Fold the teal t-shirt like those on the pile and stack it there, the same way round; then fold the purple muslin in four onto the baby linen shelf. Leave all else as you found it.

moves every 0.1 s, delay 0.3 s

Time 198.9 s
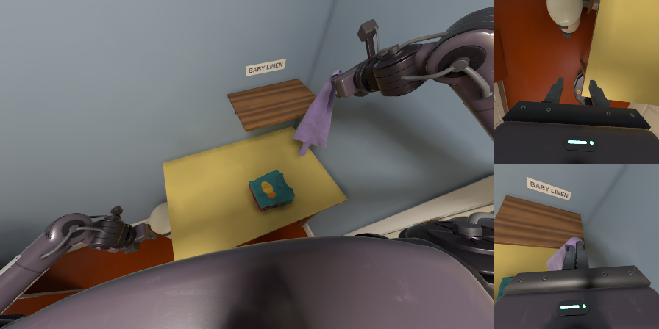C556 R566567369496553585584456532002e625558271 L404672274496600508591500542049e381582200

R478501488500494499500e497502508
R477500487500494499500e497502509
R475501486500493499500e495502510
R474501486500493499500e494502512
R473501486500493499500e494500513
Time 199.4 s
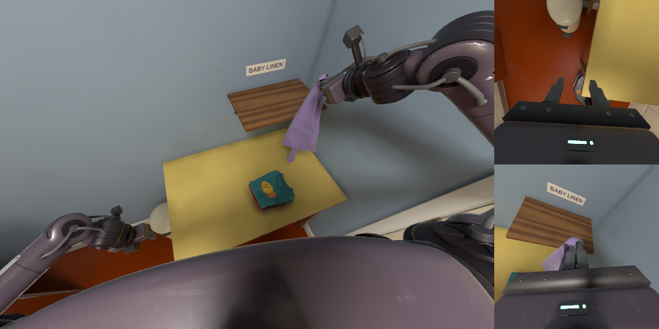C556 R555568364487553584579455540002e624558273 L404672274496600508591500542049e381582200

R472501486500492499500e494497512
R471502485500492499500e493496513
R471502484500492499500e492496514
R470502484500492499500e491495516
R470502485500492499500e490495517
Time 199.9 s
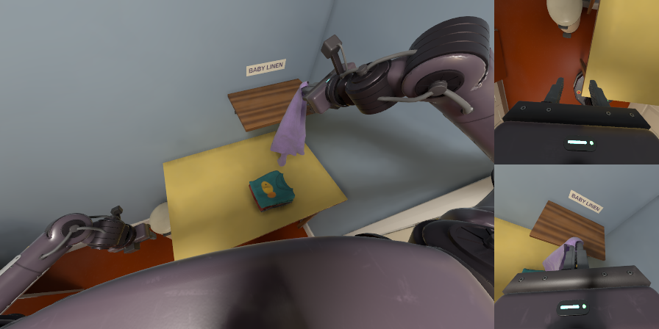C556 R540569357477553582572453551002e621557280 L404673274496600508591500542049e381583200

R470502485500492498500e490491518
R469504484500492498500e488490519
R469505484500492499500e487491517
R469505484500492499500e487491518
R470505484500492498500e484488518
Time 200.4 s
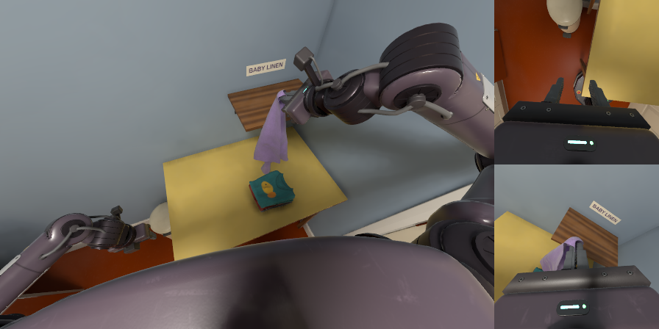C556 R523571349467554577562451561002e615553289 L404673274496600508591500542049e382583200

R471506485500492498500e484490518
R471507485500492499500e484494517
R472507485500492499500e483492517
R473507486500493499500e482492516
R474507486500493499500e481498517
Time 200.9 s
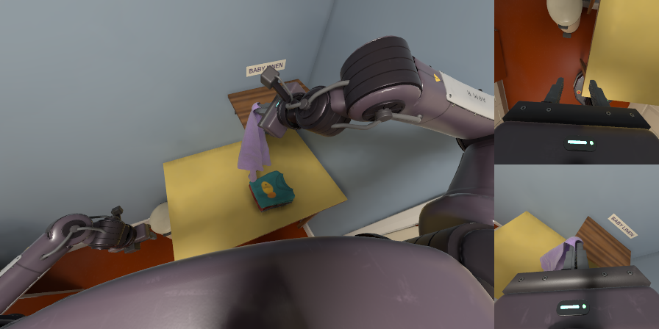C556 R507574341458555572552449569002e609548297 L404673274496600508591500542049e382583200

R476507487500494499500
R478507488500494499500
R479505489500494499500
R480505489500495499500
R482505489500496499500
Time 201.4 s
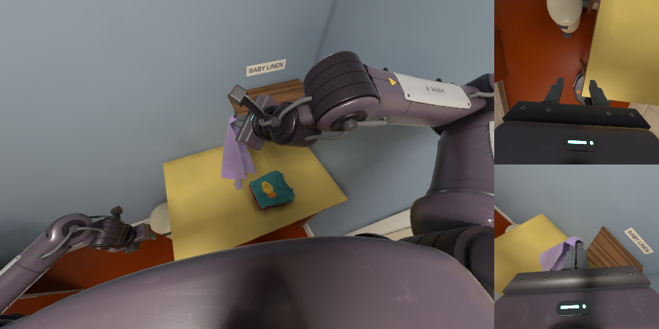C556 R492579334450556566542448575002e598546306 L404673274496600508591500542049e382583200

R485505491500496500500
R492502494
R499500497500499500500
hold
hold
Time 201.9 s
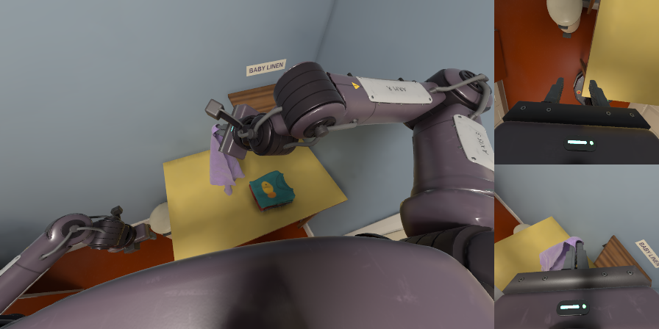C556 R481582329445557561533448578002e588547312 L404673274496600508591500542049e382582200

hold
hold
hold
hold
hold
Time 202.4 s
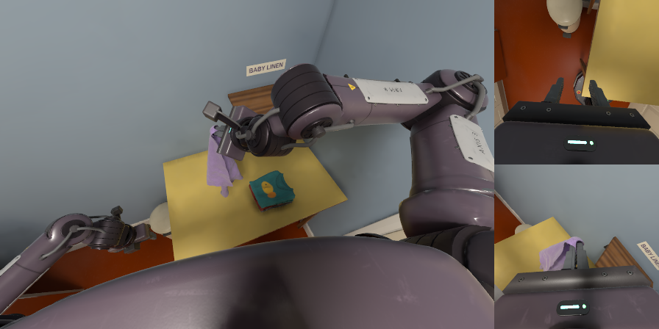C556 R480582329445557561533448579002e588547312 L404673274496600508591500542049e382583200

hold
hold
hold
hold
hold
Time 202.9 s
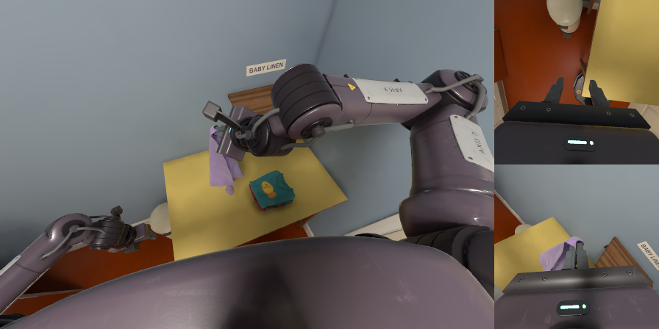C556 R480582329445557561533448579002e588547312 L404673274496600508591500542049e382583200

hold
hold
hold
hold
hold
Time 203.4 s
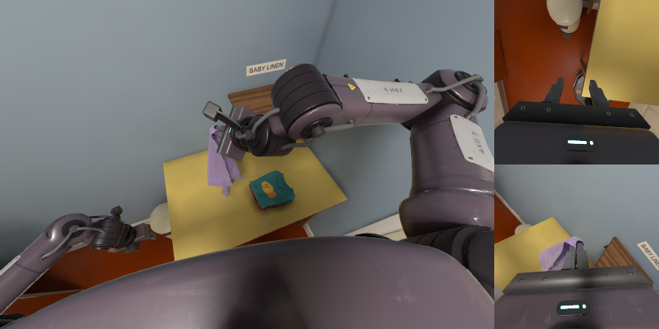C556 R480582329445557561533448579002e588547312 L404673274496600508591500542049e382583200

hold
hold
hold
hold
hold
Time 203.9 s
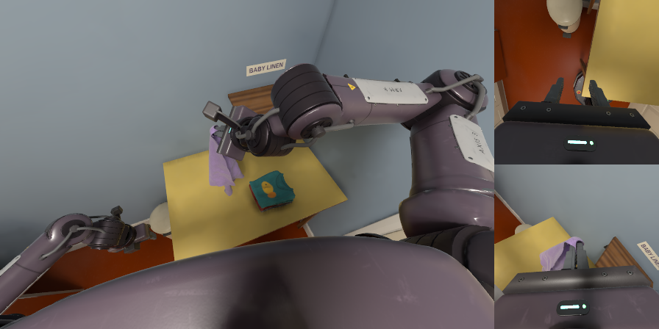C556 R480582329445557561533448579002e588547312 L404673274496600508591500542049e382583200

hold
hold
hold
hold
hold
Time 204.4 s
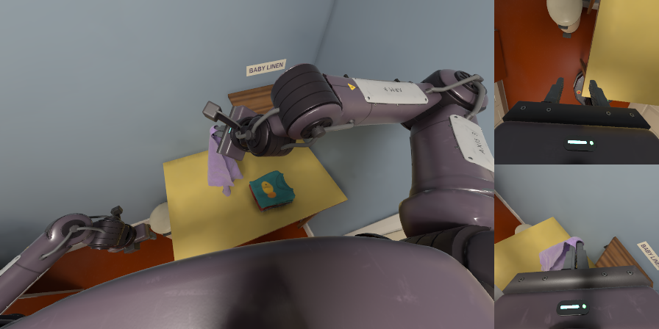C556 R480582329445557561533448579002e588547312 L404673274496600508591500542049e382583200

hold
hold
L505498501503502500503
L508497503506503500504
L510496503508504500500
L512495503509505500505
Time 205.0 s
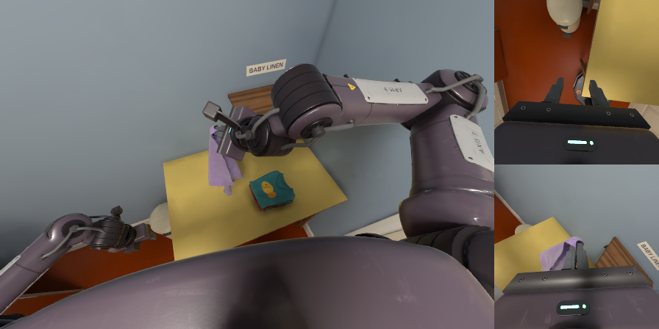C556 R480582329445557561533448579002e588547312 L405673274496600509591500541049e382582200

L513495504510506500500
L513495506511506500500
R501499499 L514494506512506500500
L515494506512506500505
L516494506513507500500
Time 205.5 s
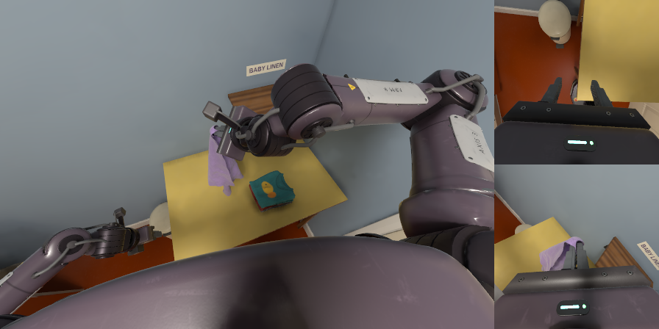C556 R480582329445557561533448579002e588547312 L410671276498597523594494533056e382577194

L517493506514507500504
L518493506514507500500
L518492507514507500503
L518492507514508500500
L518492506515508500503e506501492
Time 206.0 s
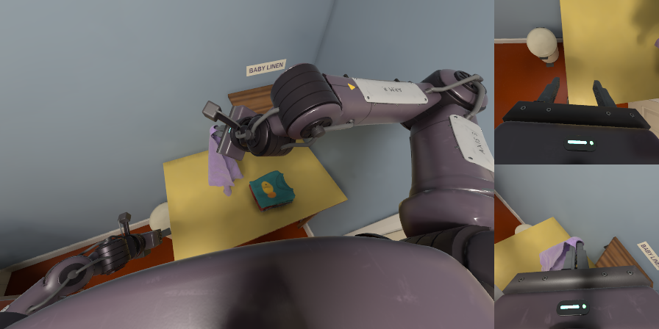C556 R480582329445557561533448579002e588547312 L418668280503588547598487518065e386573183

L518492506515508500500e507503493
L519492507515508500504e508506493
L519491506515508500500e509508494
L519491506515508500503
L519491505514508500500
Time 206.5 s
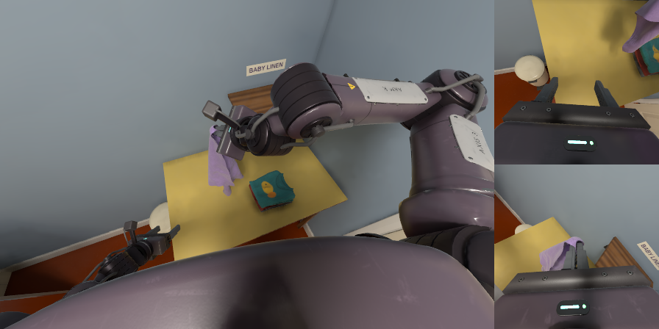C556 R480582329445557561533448579002e588547312 L427664284511574566599485501071e390574179

L519491505514508500503
L518492505514507500500
L517492505513507500500
L517492504512507499500
L516493503512507499505
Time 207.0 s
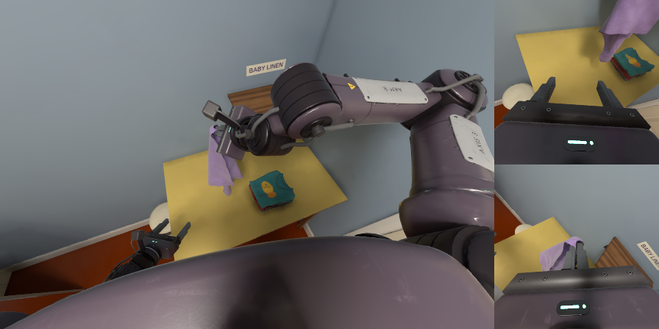C556 R480582329445557561533448579002e587547312 L438659288523551583597488480081e395579176

L515493503512506500500
L514493503511506500500
L514494502509506500500
L513494502509505500504
L511494502508504500500
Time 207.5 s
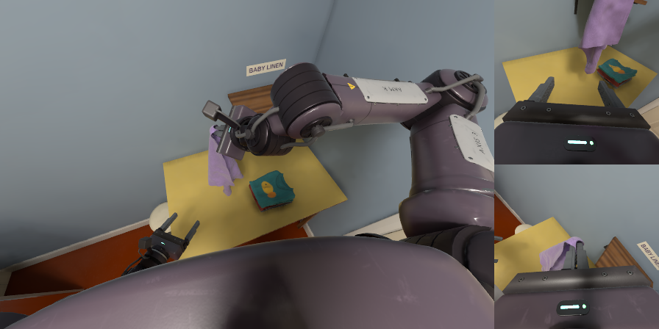C556 R480582329445557561533448579002e588547312 L446655291533533588594494467086e397583176

L510495501507504500500
L506497500
L502499499501501500500
hold
hold
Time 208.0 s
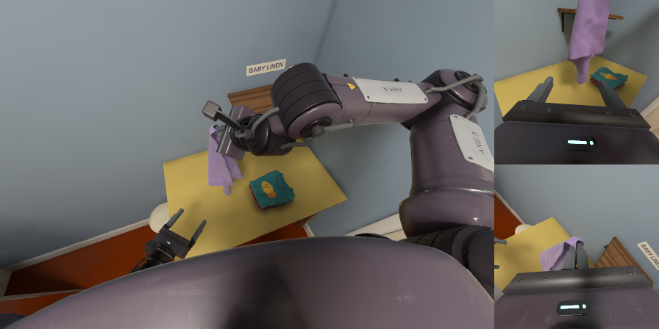C556 R480582329445557561533448579002e587547312 L452653292541518589591500458090e399588178

hold
R499500500498502501500e497494501 L501499501500499500500
R496500501497504503500e493490504 L501499503500498500497
R494500501496505503500e492491503 L500499503500497500500
R494500502495505504500e492492503 L500499503500496500500
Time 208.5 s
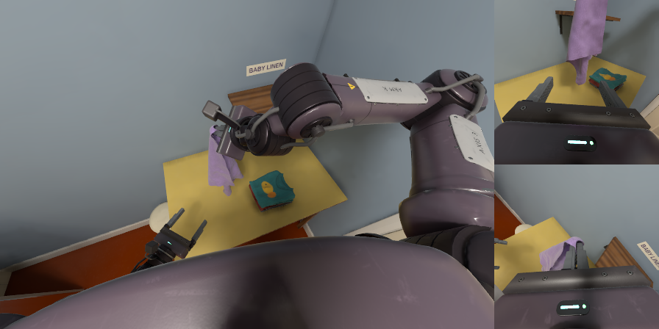C556 R480582329445557561534449579002e587546312 L452652293542517589591500458090e399588179

R494500502495505504500e492488502 L500499504500496500500
R493500502495506504500e490486502 L500498504500496500495
R492499503494507505500e489491503 L500498505500496500500
R492500503493507505500e488498504 L500499505500495500500
R491500503493507505500e488494503 L500499506501495500500
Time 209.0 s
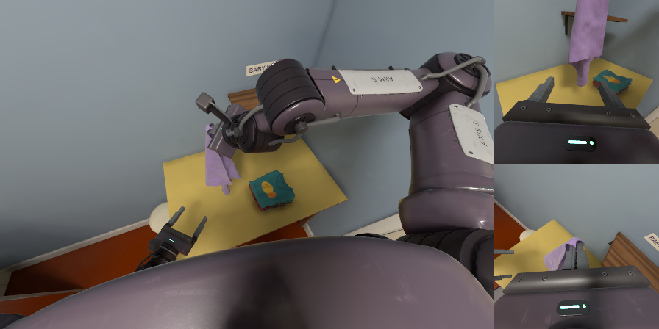C556 R476582331447559561544457579002e583541313 L452652295536517592593500463085e401590178

R491501503494507506500e487489502 L500499506500495500497
R491500504493508506500e489492502 L500498506500495500500
R491500504493508506500e488498503 L500498505500495500500
R490501503493508506500 L500499505500495500500
R490501504492509507500 L500498506500495500496
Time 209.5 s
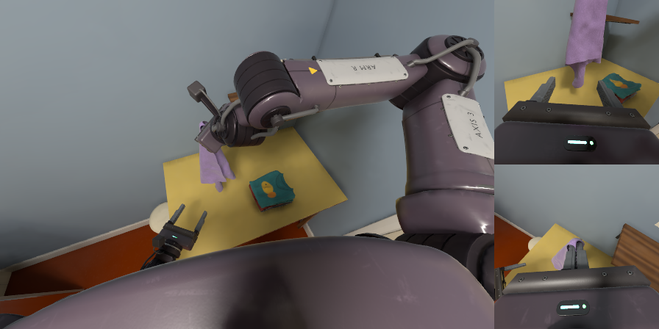C556 R471583333450561561559473576002e576536315 L451652299528517595596500472082e406594177

R490500504492509507500 L500498507500494500500
R490500504493508506500 L500498507500494500500
R491500504493508506500 L500498506500495501500
R491500503493508506500 L500499505500495500497
R490500503493508506500 L501498505500495500500
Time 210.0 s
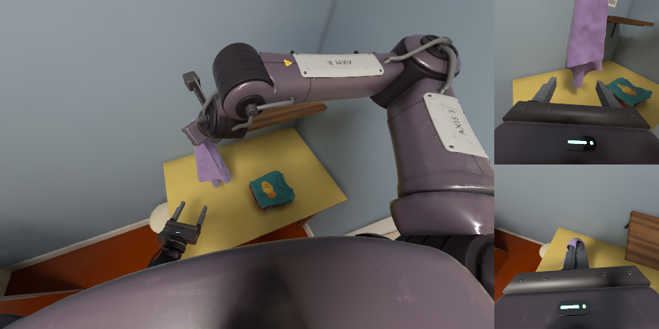C556 R464584336452565559574493567002e567537317 L451651303517517597599499483078e413598176

R490500503493508506500 L501498505500495500500
R491500503493507506500 L500498506501495500500
R492500503494507505500 L500499505500495500497
R493500503495507505500 L500498505500496500500
R493500502495506505500 L500498504500496500500
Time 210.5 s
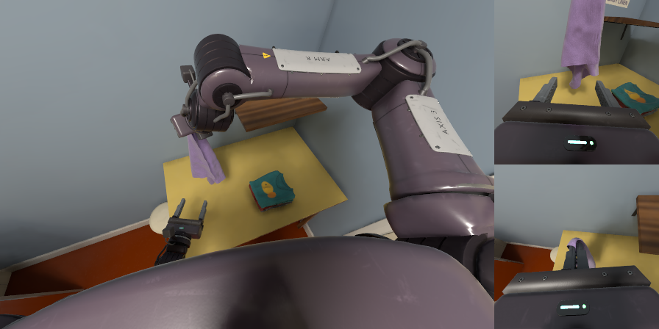C556 R458585339454568557583509556002e562538318 L450651306508517598600499492075e418601176

R494500502495506504500 L500499503500496500500
R494500502495505504500 L501499503500497500500
R494500501496505504500 L501499503500497500500
R496500501496504503500 L500499503500497500497
R498499500498502502500
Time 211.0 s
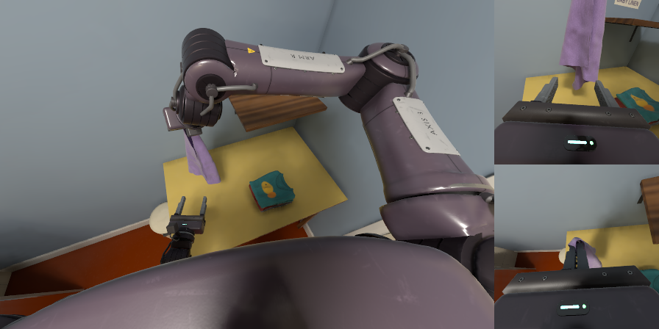C556 R453585341455570555587522543002e556540318 L450650309500517598600499500072e424605177

hold
hold
hold
hold
hold
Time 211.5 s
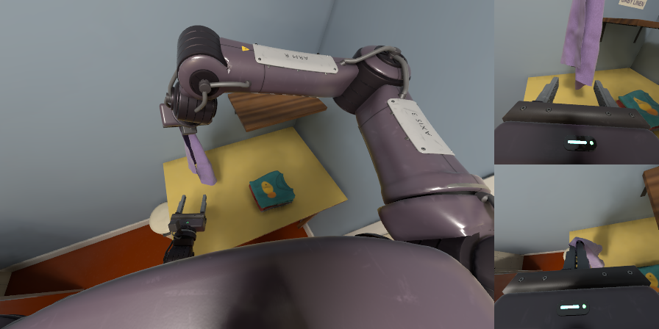C556 R452585341455571555588527539002e555541318 L450650310497517598600499503069e426606178

hold
hold
hold
hold
hold
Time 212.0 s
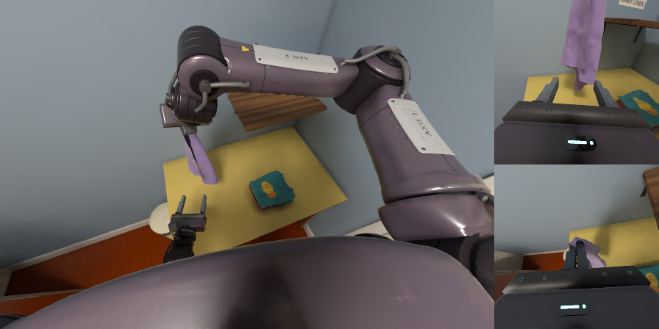C556 R452585341455571555588527539002e555541318 L450650310497517598600499503069e426606178

hold
hold
hold
hold
hold
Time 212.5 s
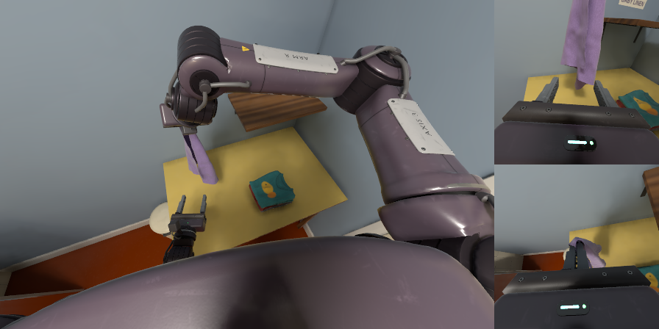C556 R452585341455571555588527539002e555541318 L450650310498517598600499503069e426606178

hold
hold
hold
hold
hold
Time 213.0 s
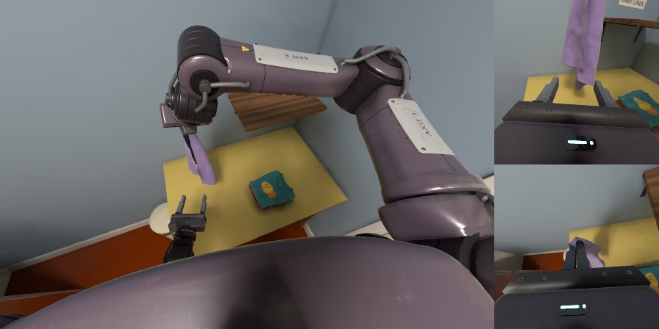C556 R452585341455571555588527539002e555541318 L450650310498517598600499503069e426606178

hold
hold
hold
hold
hold
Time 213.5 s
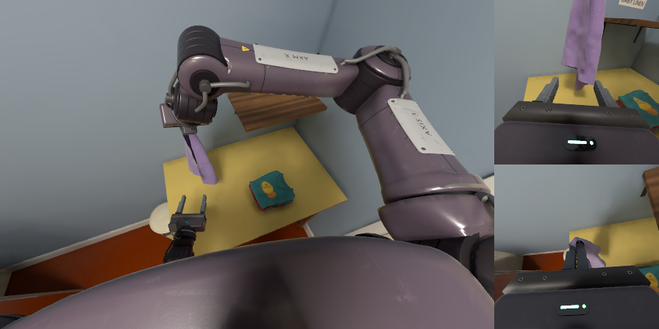C556 R452585341455571555588527539002e555541318 L450650310498517598600499503069e426606178

hold
hold
R502499499501498498500
R502499499503496496500e500494499
R502499498505495495500
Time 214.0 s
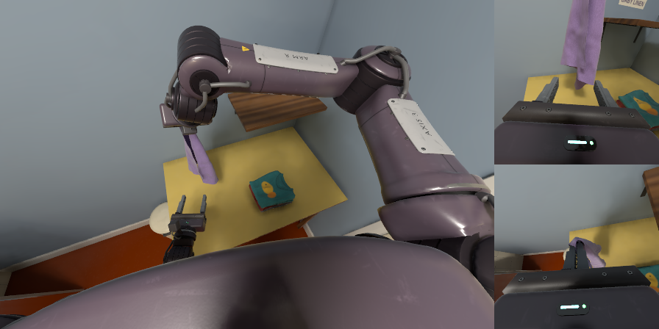C556 R452585341455571555588527539002e555541318 L450650310498517598600499503069e426606178

R502498498506494495500 L501499499
R502498499505493494500
R502499499505493494500
R502499499506493494500
R502498499507492493500
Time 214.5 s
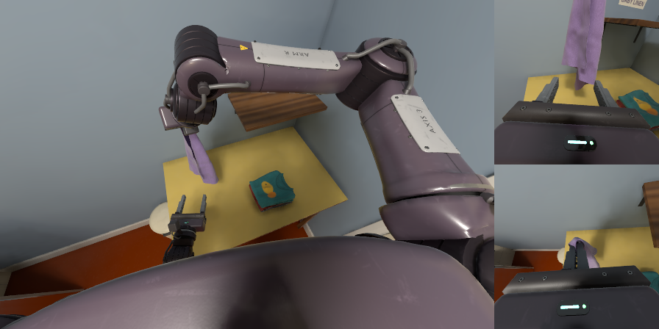C556 R452585341456570556586516548002e555538318 L450650310497517598600499503069e426606178

R502498498507492493500
R502499498507491493500
R502499498507491492500
R502498499508491492500
R502498499508490492500
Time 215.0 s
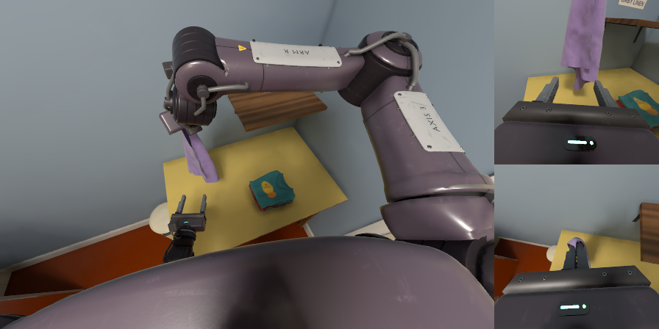C556 R453584341456569558578497563002e555535318 L450650310498517598600499503069e426606178

R502499499508490491500
R502499499508490491500
R502498498508490491500e500491498
R502498498509490491500
R502499498509489491500
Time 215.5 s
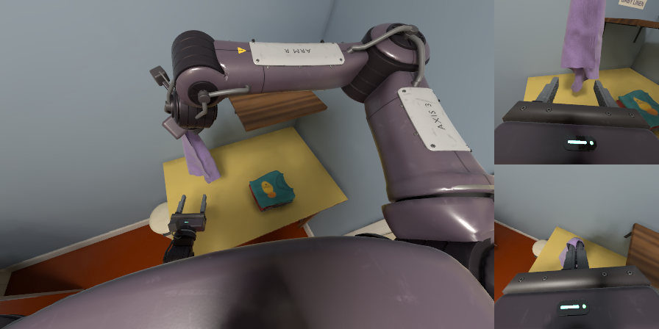C556 R453584341457567560564477573002e555533317 L450650310497517598600499503069e426606178

R502499499509489491500
R502498500509489490500
R502498500509490490500
R502498499509491490500
R502499499510492490500
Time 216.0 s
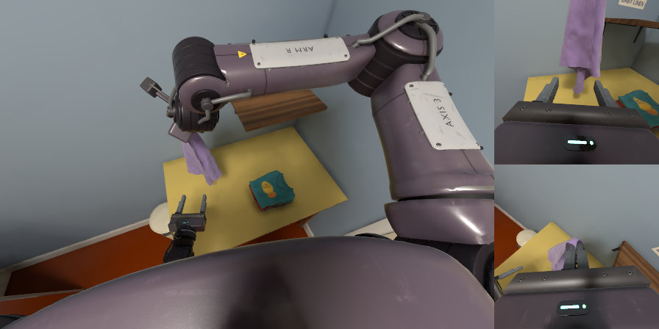C556 R453584341456565562539452578002e555529316 L450650310498517598600499503069e426606178

R502499499510492490500
R501498499509491490500
R502499500509491491500
R502499500509492491500e498492497
R502498500509492491500
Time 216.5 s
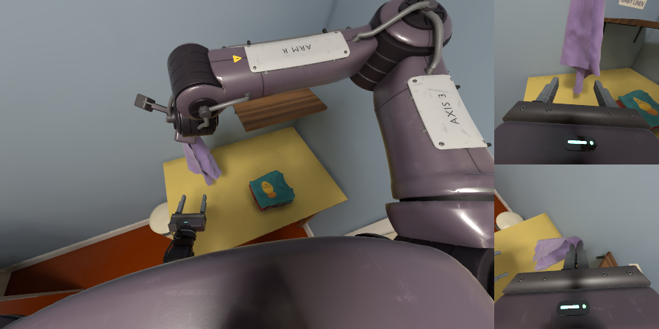C556 R454583342457562566515433573002e554526315 L450650310497517598600499503069e426606178

R502498499509492491500
R502498499509493491500
R501499499508493492500
R501499499508493492500
R502498499508493492500
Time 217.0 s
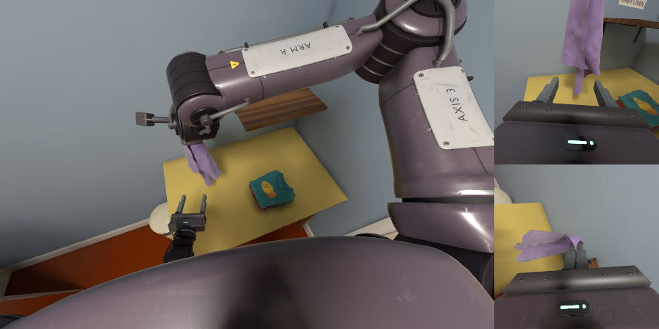C556 R454583342457557570492421560002e552522314 L450650310497517598600499503069e426606178

R502498499507493493500
R502499499507494493500
R502499499507495493500
R501498499506495494500
R501498499505495495500e500494498
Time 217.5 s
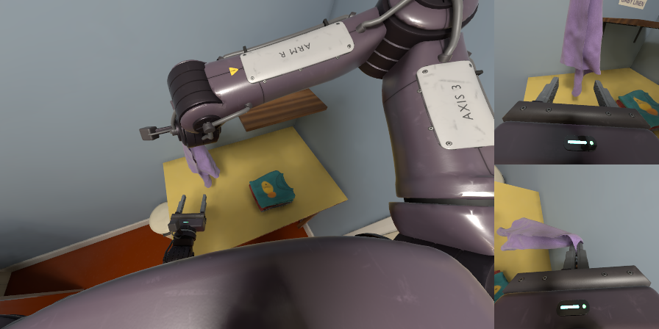C556 R454583342456554572473416546002e552519313 L450650310498517598600499503069e426606178

R501499499505495495500
R502500499505495495500
R502499499
hold
hold
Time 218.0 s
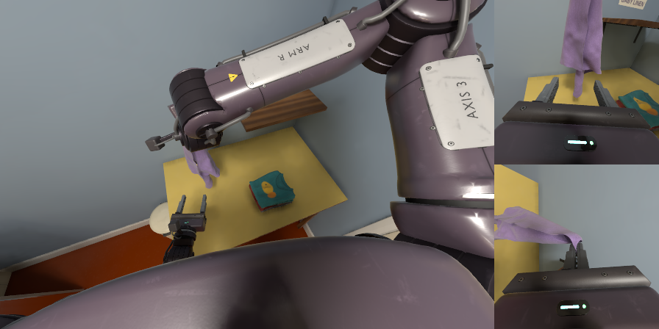C556 R454583342455551573460415534002e552517312 L450650310498517598600499503069e426606178

hold
hold
hold
hold
hold
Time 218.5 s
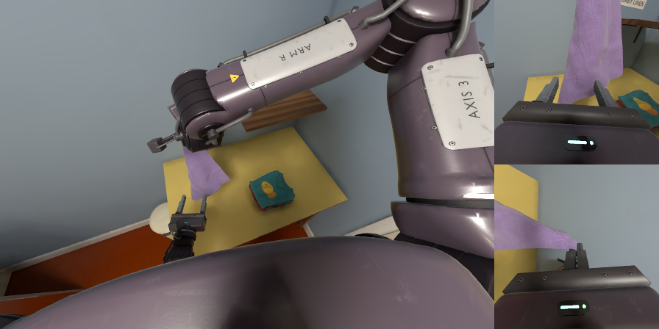C556 R454583342455551573459415533002e552517312 L450650310497517598600499503069e426606178

hold
hold
hold
hold
hold
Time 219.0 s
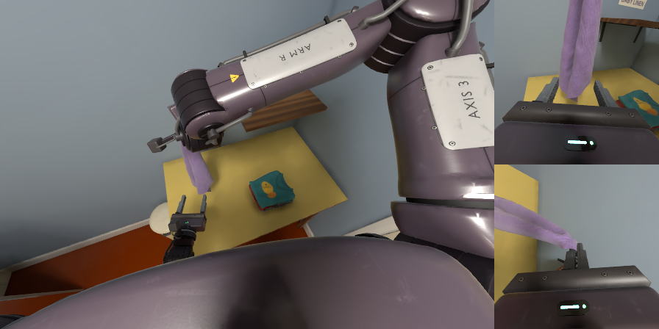C556 R454583342455551573459415534002e552517312 L450650310498517598600499503069e426606178

hold
hold
hold
hold
hold
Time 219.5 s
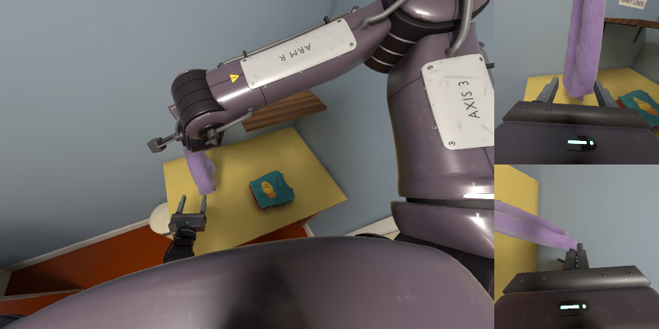C556 R454583342455551573459415534002e552517312 L450650310498517598600499503069e426606178

hold
hold
hold
hold
hold
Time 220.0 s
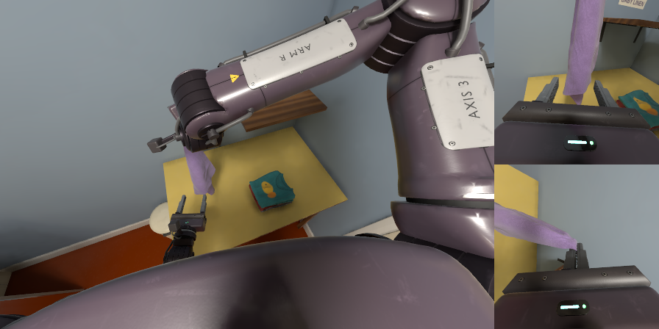C556 R454583342455551573459415534002e552517312 L450650310498517598600499503069e426606178

hold
hold
hold
hold
hold
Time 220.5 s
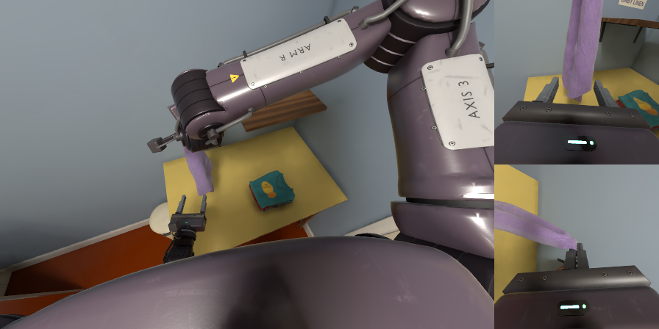C556 R454583342455551573459415534002e552517312 L450650310498517598600499503069e426606178

hold
hold
hold
hold
hold
